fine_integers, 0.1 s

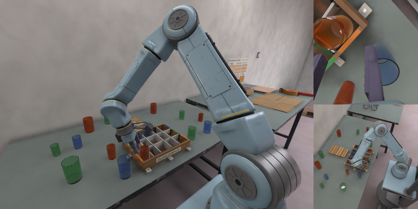R 411 119 115, -20 -28 -94, -82 58 0, 52. Base. Camera -4 315 476, 76 -54 -35, -58 -82 1
41103,11852,11451,12990,-25065,2279,5189,0,0,0

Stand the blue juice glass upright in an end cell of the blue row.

40410,16104,11412,13142,-24990,2299,6390,-3,6,0
